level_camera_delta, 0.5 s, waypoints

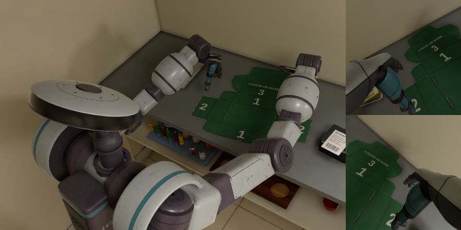R 385 1234 1238, -12 97 -22, 43 25 87, 119, tips 22 -13 152, 30 128 154, 6 130 154. L 8 1235 1427, -11 97 -23, -43 -25 -87, 119, tips 22 13 152, 30 -128 154, 6 -130 154. Base. Camera 2215, -11 71 70, 99 15 0

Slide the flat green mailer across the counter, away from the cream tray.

R500543500500500500467t500519501i500481501m500481500 L500541501500500500467t500482501i500519501m500519500 B500500500
